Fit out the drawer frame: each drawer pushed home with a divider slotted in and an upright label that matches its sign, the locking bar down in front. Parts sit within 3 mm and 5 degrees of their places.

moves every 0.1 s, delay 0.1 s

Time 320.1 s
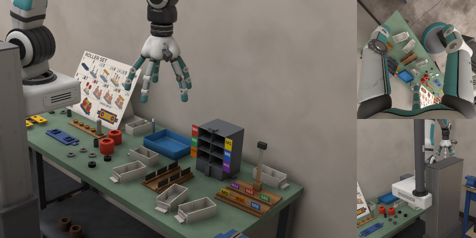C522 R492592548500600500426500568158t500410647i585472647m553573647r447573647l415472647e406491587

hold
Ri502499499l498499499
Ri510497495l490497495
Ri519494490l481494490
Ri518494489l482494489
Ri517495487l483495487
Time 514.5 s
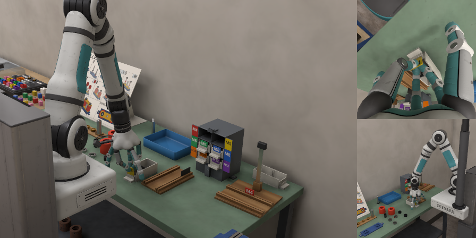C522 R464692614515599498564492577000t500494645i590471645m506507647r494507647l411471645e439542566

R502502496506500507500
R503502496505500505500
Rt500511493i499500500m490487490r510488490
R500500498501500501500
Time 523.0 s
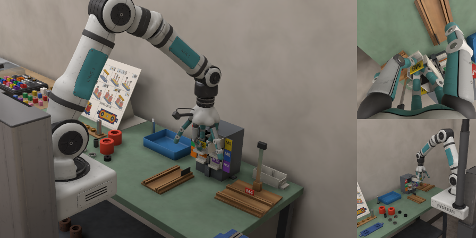C522 R527660601499600499562501579004t500488645i589471645m506507646r495507646l404469642e458542552

R500500502501501499500
R501503506502503498500
R503505511503504497500
R506505514504504497500
R507503513503503498500
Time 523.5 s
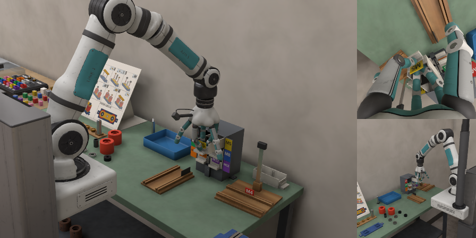C522 R528662604502600502565497576004t500488645i589471645m506507646r495507646l404469642e459542553

R507501509
R506499506
R505499504
R502499502m484481483r519483482
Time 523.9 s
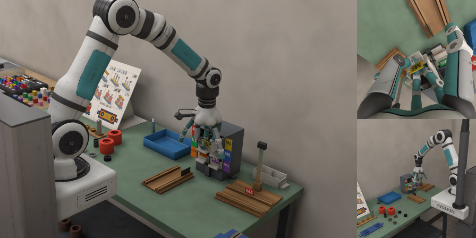C522 R531663609504600504567494574004t500488645i589471645m505507646r495507646l404469642e461544555

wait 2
R500499499t500516490m488486487r514486487
Rt500506497m496495496r505495496
Rt500499500m500501500r500501500
hold
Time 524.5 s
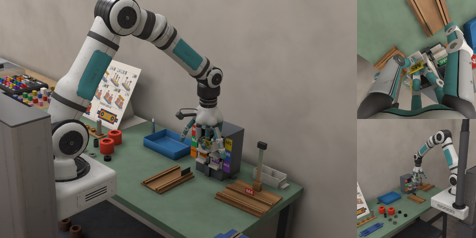C522 R532663610504600504567494574006t500487646i589471645m506508647r494508647l404469642e462544556

Rt500499499m501500499r500500499
Rm501500499r500500499
hold
R500497499m502500500r499500499
R500494499r498500499
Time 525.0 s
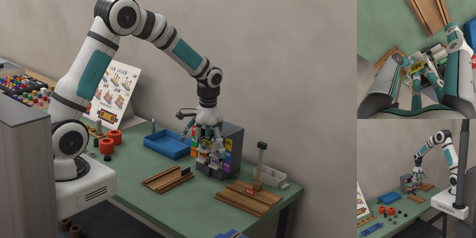C522 R532663610504600504567494574008t500486645i589471645m506510647r494509647l404469642e461544556

R499490499m503499499
R499486498r498499499
R498483496501500500500t500500501i506498497m502501500r499501500l496499497
R495484493503500500500i513496492m501503501r498503501l491497494
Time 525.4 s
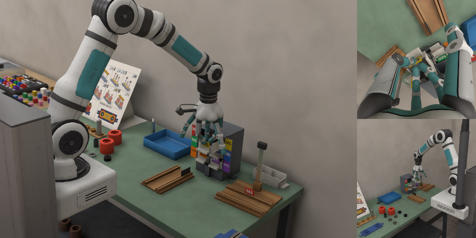C522 R532657610504600505567494574010t500486645i590471645m509509646r492509646l403469642e459543554

R489492485506500501500t500500501i516495489r499503501l490497493
R484502478508501501500i513496491l491497493
R484512478508501501500i511496491m500501500
R488519483506500501500i508497494l496499497
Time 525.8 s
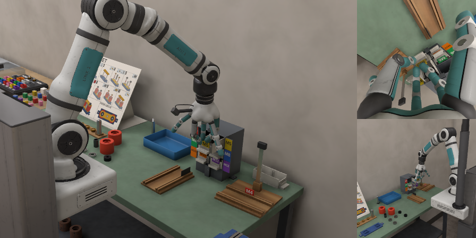C522 R526657602503599515567487573013t500485646i607465634m509511647r491512647l394466635e453539547

R494523491504500501500l496499497
R499523498503500500500l496499497
R505516504505499499500l496498496
R510506509509498499500
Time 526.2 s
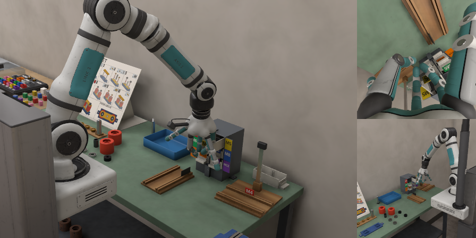C522 R525666601502598520567484572013t500485646i612463630m509511646r491512647l390465632e456540547

R513501511512498498500
R516501514513498498500i500500499r500505502l499500499
R517501515513498498500m499503501r499506502
R516501514513498498500i501500499r499507503
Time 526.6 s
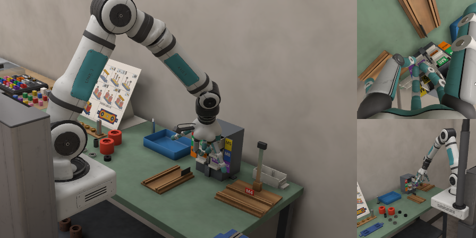C522 R531667607503593537564470570010t500485646i611464631m509511646r493508645l387463629e460542548

R513500511511498498500m500501501
R509499507507499498500i502499498r499501501
R505499505i504499496r500499500
R503499504501500500500
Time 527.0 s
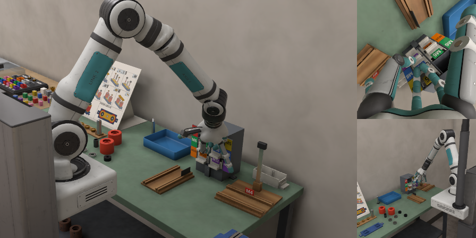C522 R536667612504587549562459567013t500485646i610464632m508512647r492512647l387463629e466544548

R502499503
hold
hold
R497498496t500499500m501501499r497506502
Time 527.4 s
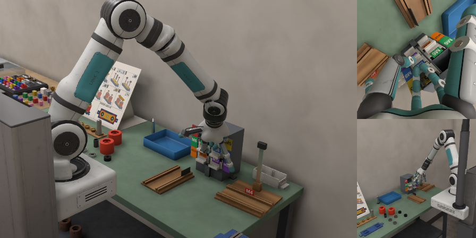C522 R537667613504587549562459567011t500485646i611464631m509512647r493508645l387463629e466545549

R494495493r496507502
R496489491498499500500m501501500r497504501
R501483490495499500500r499500500
R512478493492500500500r501499499
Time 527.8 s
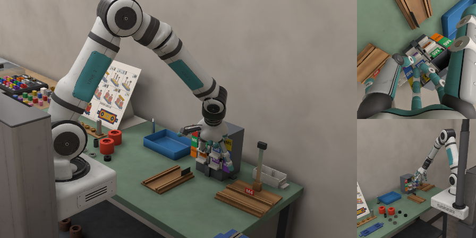C522 R536663610504589546562461569017t500484646i611464631m509513647r490514647l387463629e463542547

R522474496490500500500r501499500
R530474498489499499500
R533476498488499499500
R536480500489499500500
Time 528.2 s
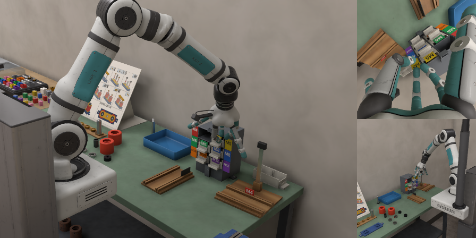C522 R546654609504594534561471574016t500484646i611464631m510513647r490513647l387463629e464543548

R538484501490499500500
R539490503492500500500
R540494504493500500500
R540499505494499500500
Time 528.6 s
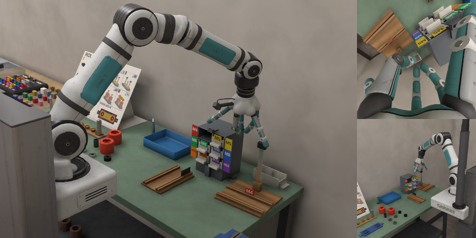C522 R566648610504598518560483578016t500484646i611464631m510513647r490513647l387463629e477553555

R540503506495500500500
R539507506495500500500
R537511505495500500500
R533517505495501499500
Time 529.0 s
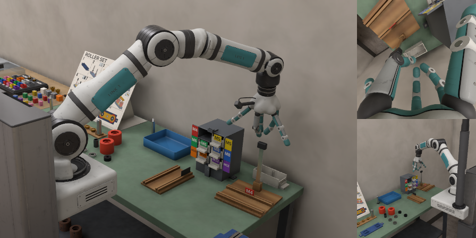C522 R583651613503599510560490580016t500484646i611464631m510513647r490513647l387463629e491570562

R529523504495502499500
R521530503495502499500
R514536501495503498500
R506538500495504498500
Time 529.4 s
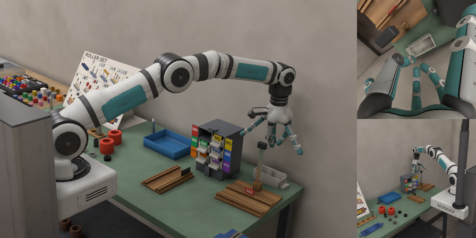C522 R593663615504600503562496578016t500484646i611464631m510513647r490513647l387463629e499586566

R500539499495504498500
R496537498496503497500
R494532498496503498500
R495522498
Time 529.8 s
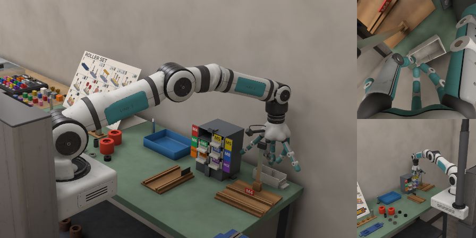C522 R593680614507600495566499575016t500484646i611464631m510513647r490513647l387463629e501594569

R497513498499501499500
R498504498
R498501499
hold
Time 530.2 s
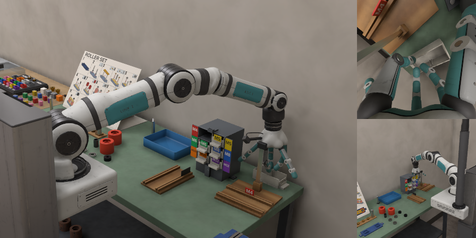C522 R592685613507600493567500574016t500484646i611464631m510513647r490513647l387463629e501595570

hold
hold
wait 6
R499504500499501500500
R499510500
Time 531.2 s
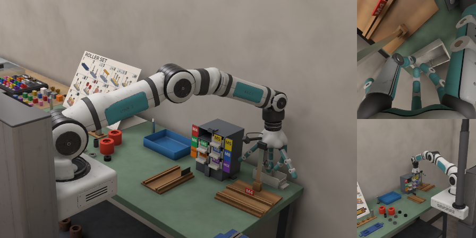C522 R592685614507600493567500574016t500484646i611464631m510513647r490513647l387463629e501595570

R499514500
R499515499500500499500
R499513499
R499510499
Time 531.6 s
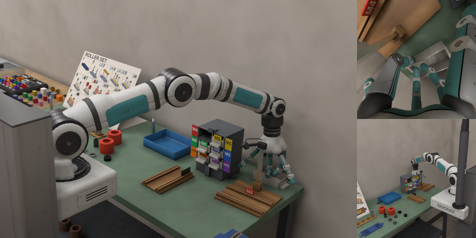C522 R592693614508599492568500573016t500484646i611464631m510513647r490513647l387463629e502599571

R499505499
R499501499
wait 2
Rt500501500i502499498m499498500r501498500
Rt500504500m497496500r503495500
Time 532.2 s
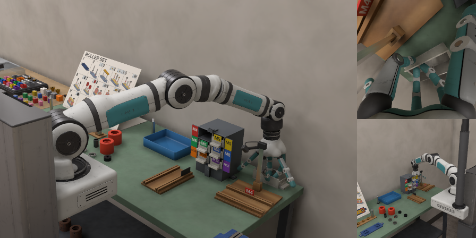C522 R592694614508599493568500573016t500484646i611464631m510513647r490513647l387463629e502600571

Rm497496500r503495500
Rt500504500m496495499r504495499
Rt500504500m496495499r504495499
Rt500504500m496495500r505494501
